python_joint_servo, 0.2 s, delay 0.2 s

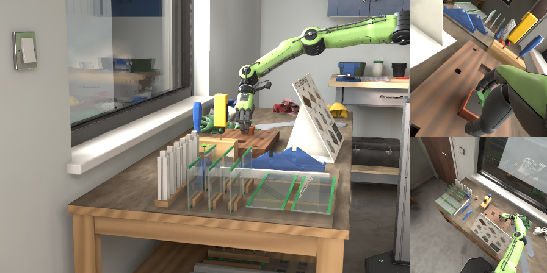R joints -54 81 36 53 83, 203 -736 59, -1 1 -100, 100 -3 -1, 61, tips 15 9 124, 24 84 125, 7 84 125, -10 40 66. Torso joints 704. Base. Camera 2342 -364 451, -95 -24 -19, -25 97 0
arm.servo_j([-0.936, 1.419, 0.628, 0.933, 1.447])
arm.gripper.move(0.061)
arm.move_thumb(0.015, 0.009, 0.124)
arm.move_index(0.024, 0.084, 0.125)
arm.move_middle(0.007, 0.084, 0.125)
arm.move_ring(-0.010, 0.040, 0.066)
torso.move(0.704)
base.move(0.000, 0.000, 0.000)

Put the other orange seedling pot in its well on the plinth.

arm.servo_j([-0.935, 1.416, 0.636, 0.922, 1.443])
arm.gripper.move(0.060)
arm.move_thumb(0.015, 0.008, 0.125)
torso.move(0.750)
